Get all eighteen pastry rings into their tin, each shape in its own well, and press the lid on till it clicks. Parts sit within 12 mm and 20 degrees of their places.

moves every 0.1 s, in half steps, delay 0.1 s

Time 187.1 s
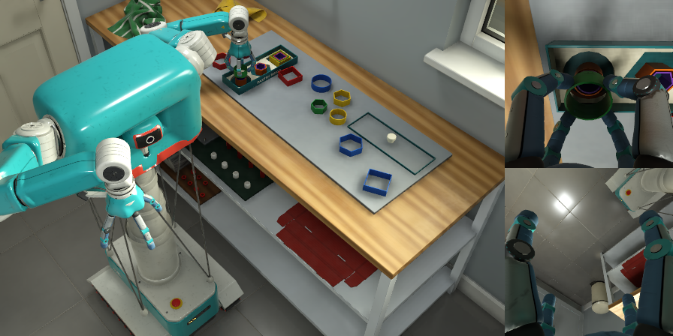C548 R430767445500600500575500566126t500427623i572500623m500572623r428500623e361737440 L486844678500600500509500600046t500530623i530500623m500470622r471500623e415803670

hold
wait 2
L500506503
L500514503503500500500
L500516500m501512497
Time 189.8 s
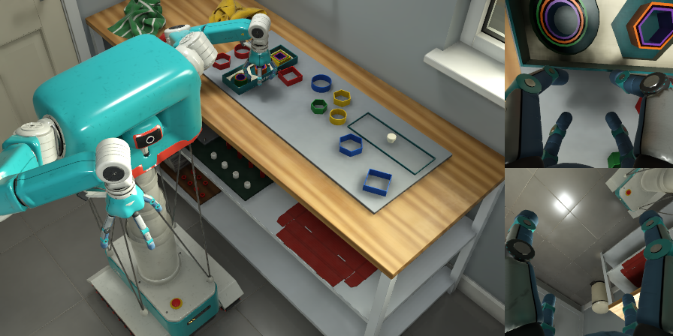C548 R430767445500600500575499566126t500427623i572500623m500572623r428500623e361737440 L509846666500600501500499600062t500538623i537500623m500462623r462500623e443811679

L593498446499492502500e612474522
L596498446498492499500e612476509
L595498447498492499500e609476500
L594498449500490500500e609472492
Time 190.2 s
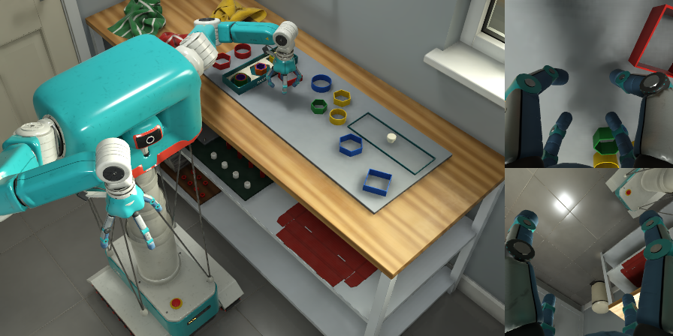C548 R430767445500600500575499566126t500427623i572500623m500572623r428500623e361737440 L528846656500600501495499600062t500538623i537500623m500462623r462500623e462806682

L592500448500490500500e607468486
L588502450498492499500e598480474
L576504459498492499500
L553510471500492500500
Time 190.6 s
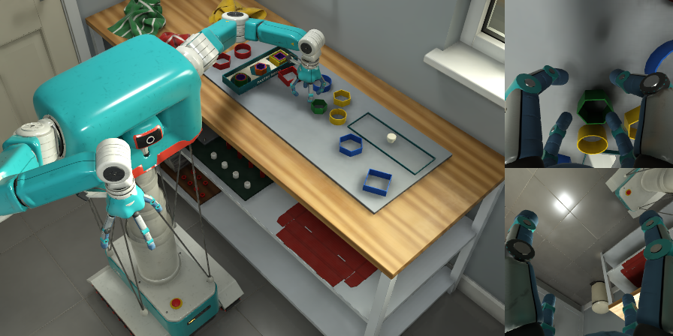C548 R430768445500600500575499566126t500427623i572500623m500572623r428500623e361737440 L550846644499600500488500599062t500538623i537500623m500462623r462500623e489801677

L530514482501492498500
L513508492
hold
hold
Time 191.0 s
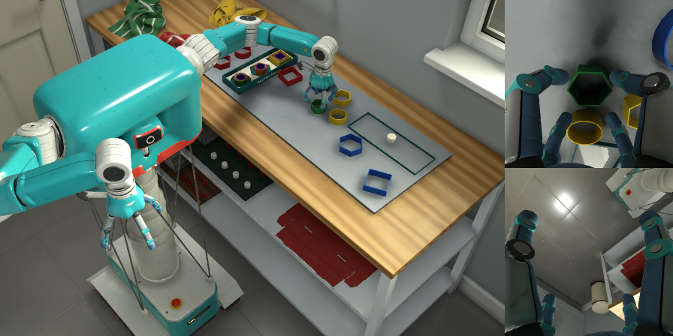C548 R430767445500600500575499566126t500427623i572500623m500572623r428500623e361737440 L556849640500600501483499599062t500538623i537500623m500462623r462500623e493801675

hold
L500512500
L502524501499502502500
L500526500
L499520502498500499500t500497500i496500500m500504500r504500500
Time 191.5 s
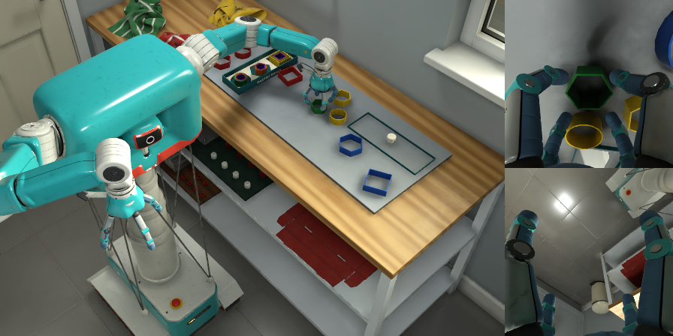C548 R430767445500600500575499566126t500427623i572500623m500572623r428500623e361737440 L556852640499600500484500599062t500538623i537500623m500462623r462500623e493803674

L499512502t500496500r505500500
L499504502i495500500m500505500
L500500500t500496500i495500500m500504500r505500500
Lt500496500m500504500r504500500
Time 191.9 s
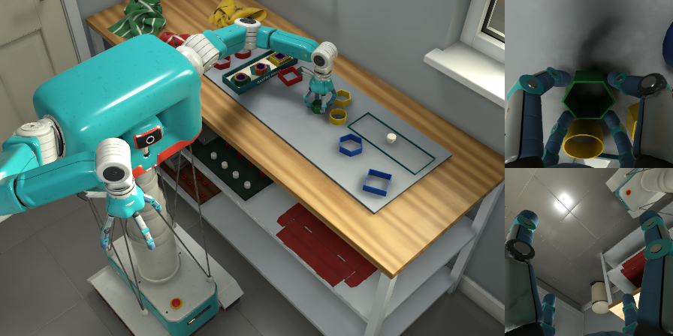C548 R430767445500600500575500566126t500427623i572500623m500572623r428500623e361737440 L556855640500600500484500599055t500534623i533500623m500466623r466500623e492804674

Lt500498500i500500501m500501500r501500500
Lt500498500i495500499m500505499r505500499
L500494500t500495499i489500497m500510498r510500497
L500474500t500492498i486500496m500513496r514500496
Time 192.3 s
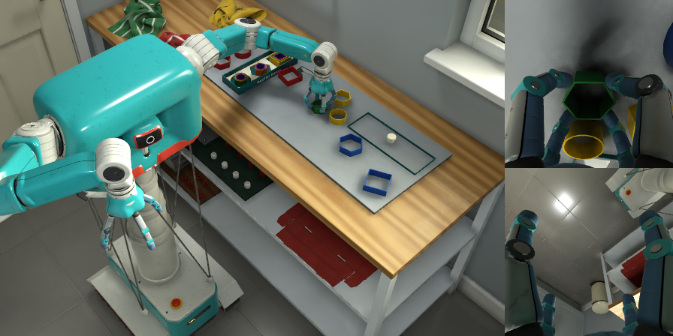C548 R430767445500600500575500566126t500427623i572500623m500572623r428500623e361737440 L556855640500600500484500599050t500532623i531500623m500469623r468500623e492804674

L498454503i488500496r513500496
L484448515
L471452531500502500500
L450464553500506500500
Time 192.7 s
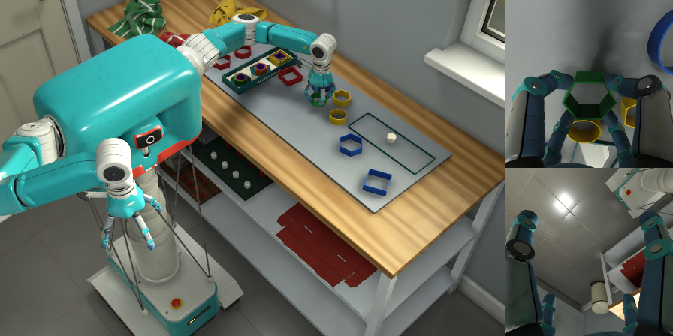C548 R430768445500600500575500566126t500427623i572500623m500572623r428500623e361737440 L553845643500600500484500599048t500531623i530500623m500470622r469500623e489800677

L435478569500510500500m500510497
L428490576502510501500
L428496576500508500500
L428498576499510502500
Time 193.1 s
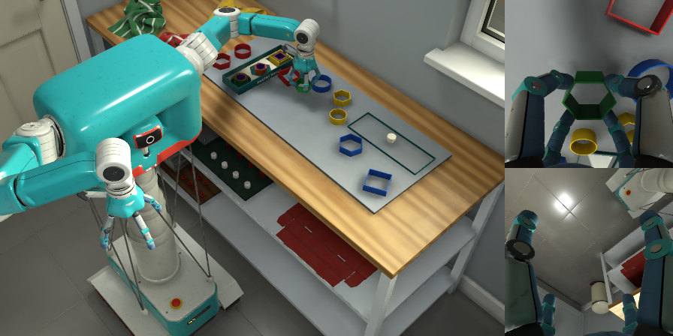C548 R430767445500600500575500566126t500427623i572500623m500572623r428500623e361737440 L538842659500600500491500600048t500531623i530500623m500470622r469500623e471798684

L428498576499510502500
L428498576500510500500
L429496574501510498500e411510497
L429496574502508501500e419522489
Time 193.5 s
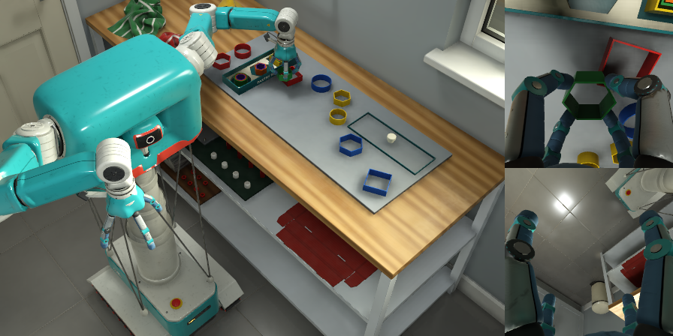C548 R430767445500600500575500566126t500427623i572500623m500572623r428500623e361737440 L522842675500600500499500600048t500531623i530500623m500470622r469500623e451797685

L429498574502508501500e425510488
L435500569500510500500e435512485
L444502561500510500500e447514484
L461506544500508500500e464508489
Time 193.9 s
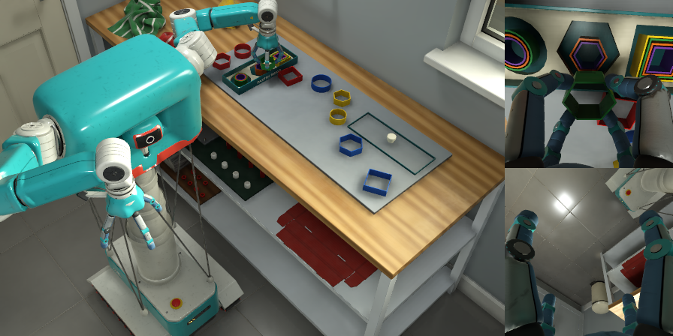C548 R430768445500600500575500566126t500427623i572500623m500572623r428500623e361737440 L508843689500600500505500600048t500531623i530500623m500470622r469500623e437800682

L475508528502506501500
L488506513502504501500
hold
hold
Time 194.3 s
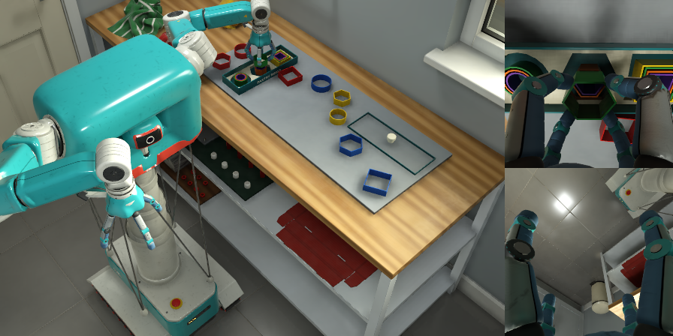C548 R430767445500600500575499566126t500427623i572500623m500572623r428500623e361737440 L504844693500600501509499600048t500531623i530500623m500470622r469500623e434800681

Li489501497m499510497r512501496
hold
Li489501497m499510497r512501496
Li489501497m499510497r512501497
L501498498i489501497m499510497r512501497
Li489501497m499510497r512501497
Li489501496m499510497r512501496
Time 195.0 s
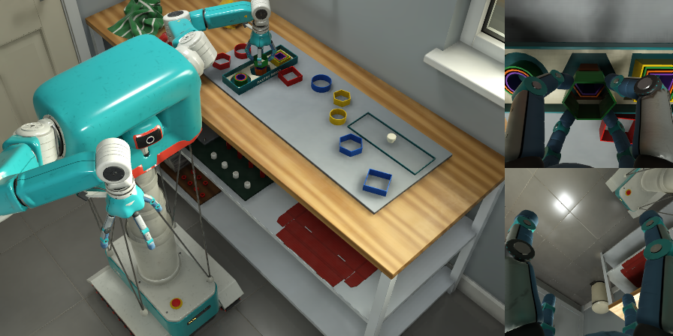C548 R430767445500600500575499566126t500427623i572500623m500572623r428500623e361737440 L505844693500600501508499600048t500531623i530500623m500470622r469500623e434800681

Li489502496m499510497r512502496
Lt500492497i489502497m499510497r512502496
L500504500498502499500i489502497m499510497r512502496
L500518500i489502497m499510497r512502496
L497530500498502499500t500493498i489502497m499511497r512502496
L497534500i489502497m499511497r512502496
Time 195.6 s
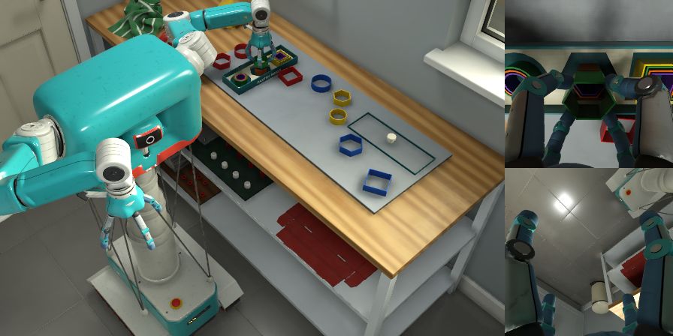C548 R430767445500600500575499566126t500427623i572500623m500572623r428500623e361737440 L505847693500600500509500600048t500531622i530500623m500470622r470500623e433802680

L500530500i489502497m499511497r512502496
L500524500501498498500i489502497m499511497r512502497
L500516500t500496499i494501499m499505499r506501499
L499508502500498500500t500499500i499500500m500501500r501500500
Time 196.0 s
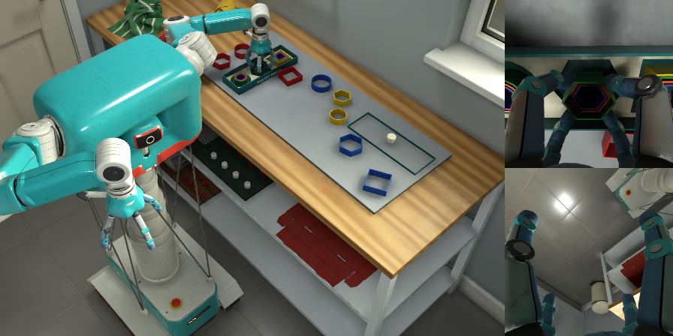C548 R430767445500600500575500566126t500427623i572500623m500572623r428500623e361737440 L505853693501600500509500600048t500531622i530500623m500470623r470500623e433805679

L499502502t500502500i501500500m500499500r499500500
Lt500503500i503500500m500497500r497500500
Lt500503500i503500500m500497500r497500500
Li503500500
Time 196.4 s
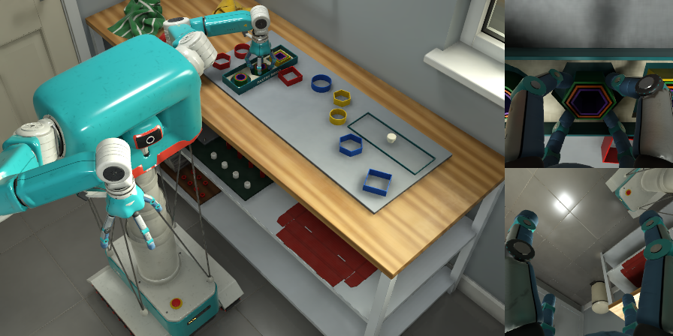C548 R430767445500600500575499566126t500427623i572500623m500572623r428500623e361737440 L505854693501600500509500600052t500533623i532500623m500468623r468500623e433805679

Li503500500m500497500r497500500
L500486500t500501500
L500464500t500501500i502500500
L512454494500502500500t500507500i507500500m500493500r493500500
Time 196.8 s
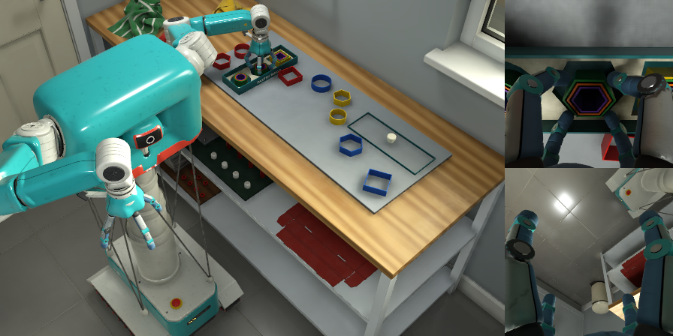C548 R430767445500600500575500566126t500427623i572500623m500572623r428500623e361737440 L505851693501600500508500600057t500535623i536500623m500464623r464500623e433803680

L532464479500504500500r494500500
L557478465500506500500
L577490455500506500500
L585494450500506500500e587514506
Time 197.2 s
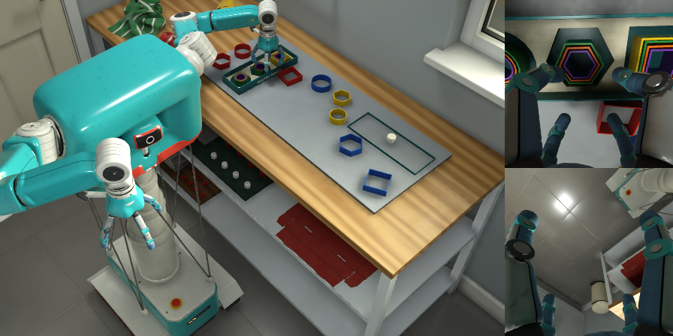C548 R430767445500600500575499566126t500427623i572500623m500572623r428500623e361737440 L516846686501600500512500599070t500541623i542500623m500459623r459500623e444802683

L586498449500506500500t500501501
L587498447500506500500
L587498447500506500500
L586498449500506500500
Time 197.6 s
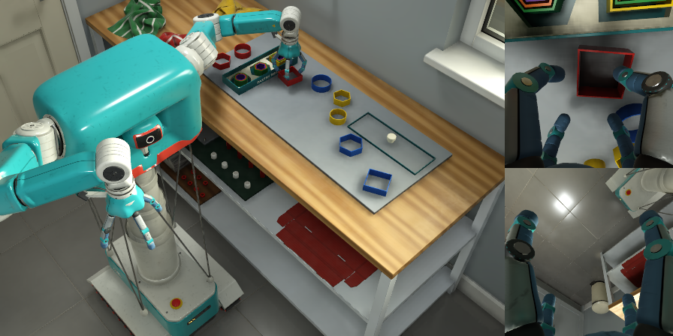C548 R430767445500600500575499566126t500427623i572500623m500572623r428500623e361737440 L535846675500600500517500599071t500543623i542500623m500458623r458500623e464804683

L586498449500504500500e591490487
L586498449500504500500e591474487
L587498447500506500500
L586498446500506500500
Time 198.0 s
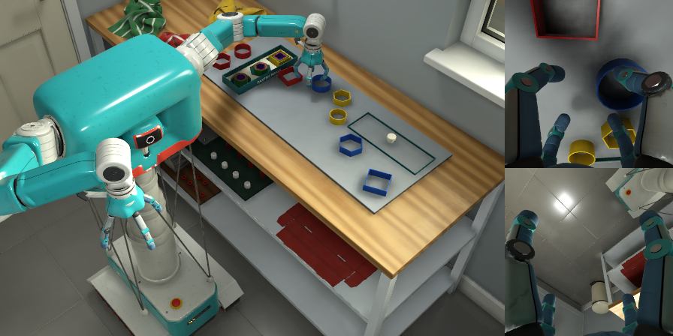C548 R430768445500600500575499566126t500427623i572500623m500572623r428500623e361737440 L554846664500600500521500598071t500543624i542500623m500458623r458500623e484800679

L586498449500506500500
L581500453501506498500
L573504457501506498500
L556508467500506500500
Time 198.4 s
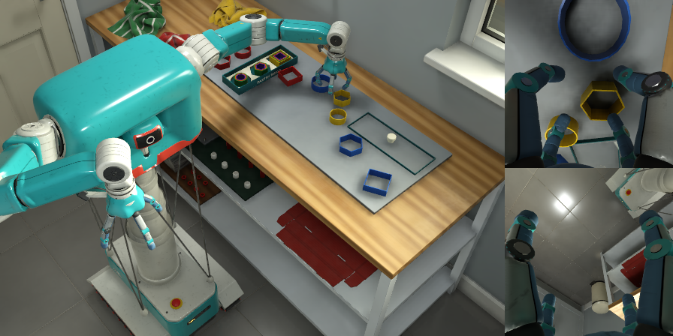C548 R430767445500600500575499566126t500427623i572500623m500572623r428500623e361737440 L572846654499600501525500597071t500543624i542500623m500458623r458500623e502798670

L535512479498506499500
L518510488
hold
hold
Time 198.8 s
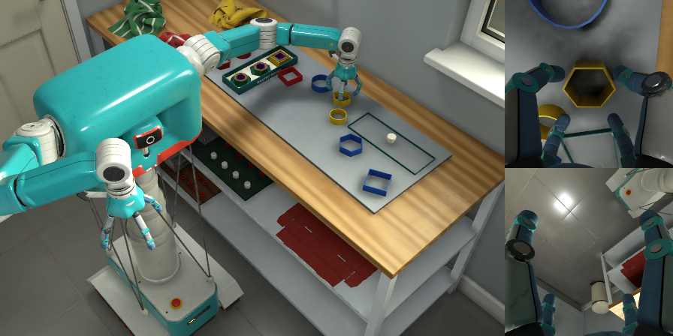C548 R430767445500600500575499566126t500427623i572500623m500572623r428500623e361737440 L578848651500600500527500596071t500543624i542500623m500458623r458500623e507798666

L499498502
hold
L499506502
L497520500
L498526499
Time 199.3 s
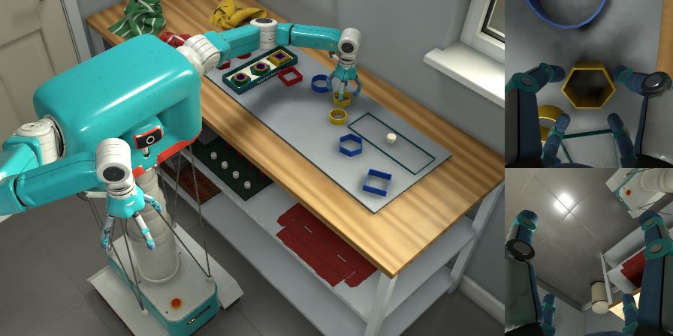C548 R430767445500600500575499566126t500427623i572500623m500572623r428500623e361737440 L577850651500600500527500596071t500543624i542500623m500458623r458500623e507798667

L499522502
L499516502t500495500i495500500m500505500r505500500
L499508502
L500502500t500495500i495500500m500505500r505500500
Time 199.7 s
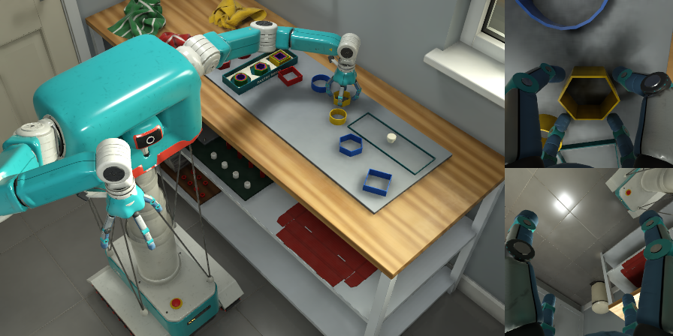C548 R430767445500600500575499566126t500427623i572500623m500572623r428500623e361737440 L577855651500600500527500596065t500539624i539500623m500461623r461500623e506801666

L500500500t500495500i495500500m500505500r505500500
Lt500496499i495500499m500505499r505500499
Lt500492498i489500498m500510498r511500498
Lt500489497i485500496m500514496r514500496
Lm500513497
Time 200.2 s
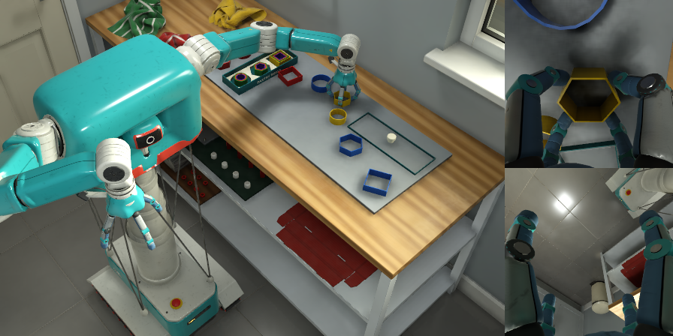C548 R430767445500600500575500566126t500427623i572500623m500572623r428500623e361737440 L577855651500600500527500596056t500535623i535500623m500465622r466500623e506801666

Lt500491498i487500497
L499496502t500492498i488500497m500511498r511500497
Li489500498m500510498r510500498
Lt500493498i490500498
L497498500m500509498r509500498
hold
L499494502t500494499
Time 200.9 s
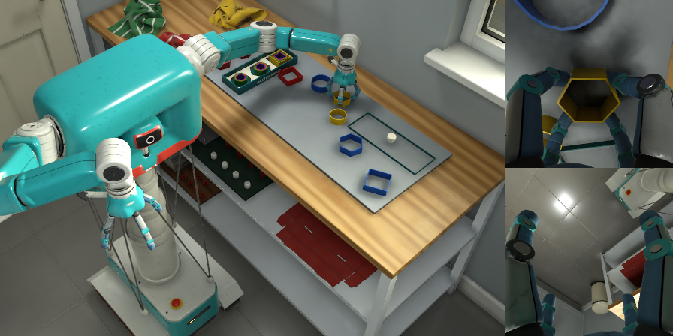C548 R430767445500600500575500566126t500427623i572500623m500572623r428500623e361737440 L577855651500600500527500596056t500535623i535500623m500465623r466500623e506801666

L499474502t500493499
L498454503
L483446510e488484516
L465450521e471492526
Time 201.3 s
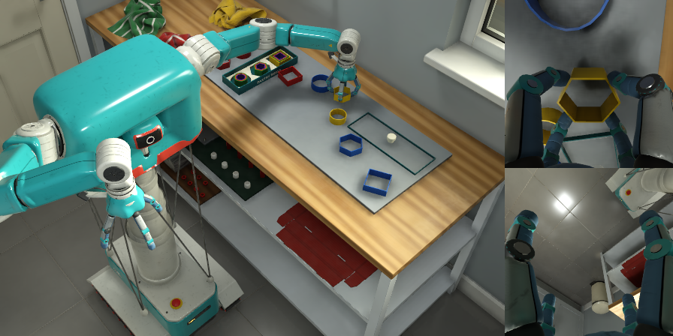C548 R430767445500600500575499566126t500427623i572500623m500572623r428500623e361737440 L576847652500600500527500596056t500535623i535500623m500465623r466500623e505798668

L439466537500496500500t500494498i492500498m500508498r508500498e445496542
L420480549500494500500t500495499m500507499r507500499e425502549
L411490554500494500500i493500499
L410494553499494502500i492500498
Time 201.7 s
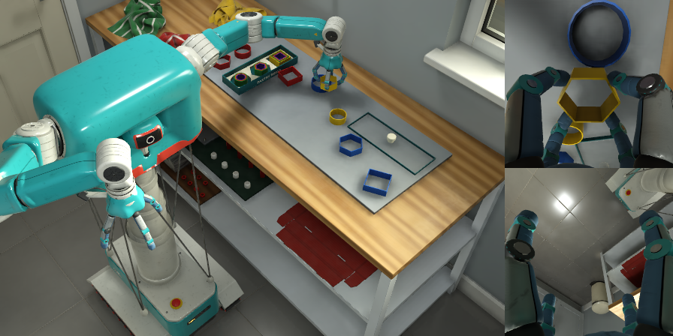C548 R430768445500600500575500566126t500427623i572500623m500572623r428500623e361737440 L560842661501600500524500597056t500535623i535500623m500465623r465500623e490798677

L410496553500494503500r508500498
L411498554500494500500
L411498554500494500500
L410498553500494500500
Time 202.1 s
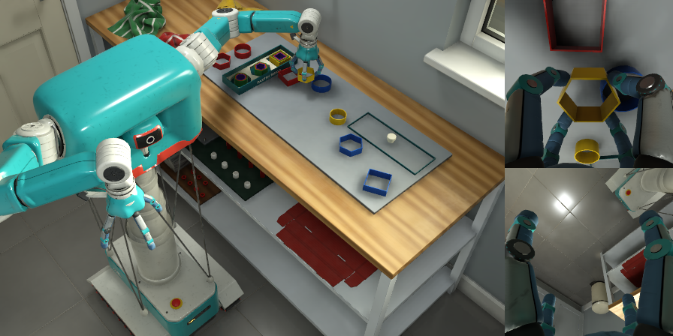C548 R430767445500600500575500566126t500427623i572500623m500572623r428500623e361737440 L541842672500600500520500598056t500535623i535500623m500465623r466500623e469799684

L411498552500494500500
L413498553499494502500e408498505
L411498554499494502500e411502497
L413498553500494500500e411498493
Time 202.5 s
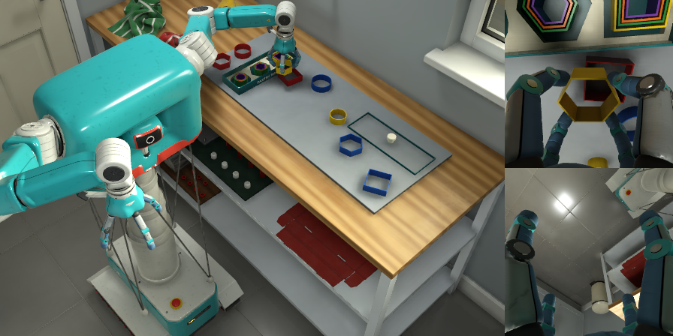C548 R430767445500600500575500566126t500427623i572500623m500572623r428500623e361737440 L521842683500600500515500599056t500535623i535500623m500465623r466500623e449798685

L420500549502494501500e422502488
L432504542502494501500e440520481
L452510529500494500500e457524481
L471512516500494500500e477514488
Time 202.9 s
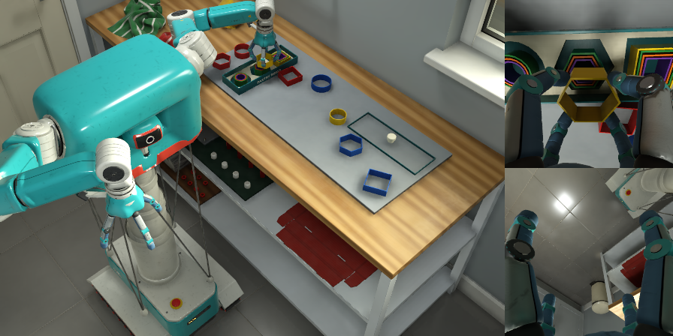C548 R430768445500600500575500566126t500427623i572500623m500572623r428500623e361737440 L506843692500600500511500599056t500535623i535500623m500465623r466500623e435801681

L487508508
hold
hold
L500498500
hold
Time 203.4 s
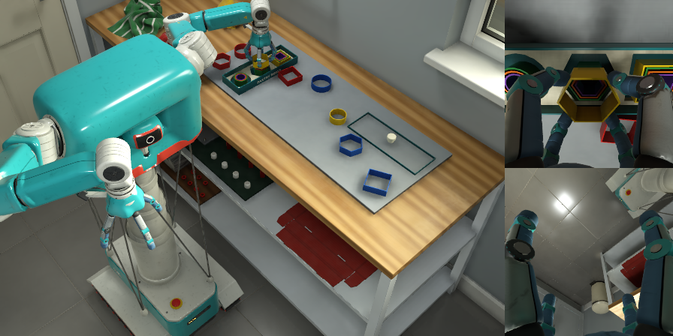C548 R430767445500600500575499566126t500427623i572500623m500572623r428500623e361737440 L504845693500600501509499600056t500535623i535500623m500465623r466500623e434802680

L500502500497500500500
L502508501496500499500
L502512501
L500516500
L500522500
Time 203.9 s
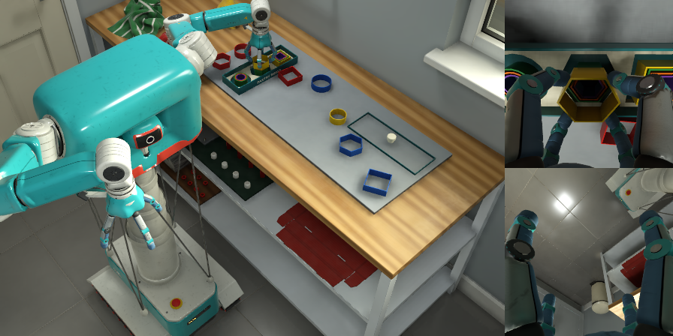C548 R430767445500600500575500566126t500427623i572500623m500572623r428500623e361737440 L505847693500600499509501600056t500535623i535500623m500465623r466500623e434803680

L500528500
L500528500
L500522500t500496499i495500499m500505499r505500499
L499512502t500499500i498500500m500502500r502500500
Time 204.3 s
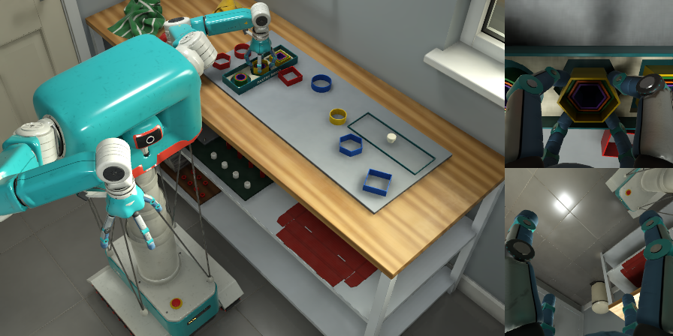C548 R430767445500600500575499566126t500427623i572500623m500572623r428500623e361737440 L505852693500600499509501600056t500535623i535500623m500465623r466500623e434805679

L499504502t500501500i501500500m500499500r499500500
Lt500502500i502500500m500498500r498500500
Lt500503500i503500500m500497500r497500500
Lt500504500i504500500m500496500r496500500
